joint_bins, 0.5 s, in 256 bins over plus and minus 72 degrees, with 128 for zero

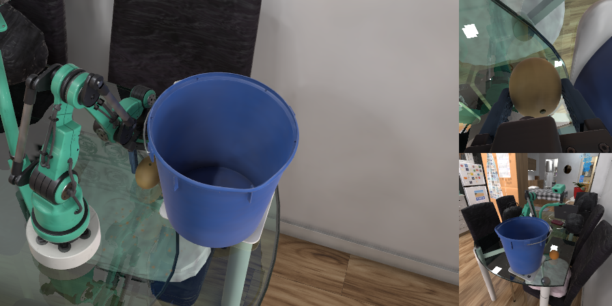R joints -28 24 156 -15 102 -21, 218 64 35, -7 -32 -94, 74 -65 16, 56. Camera -155 -771 1275, 35 51 -79, 88 -48 8

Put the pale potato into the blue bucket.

120 95 71 133 130 137 155
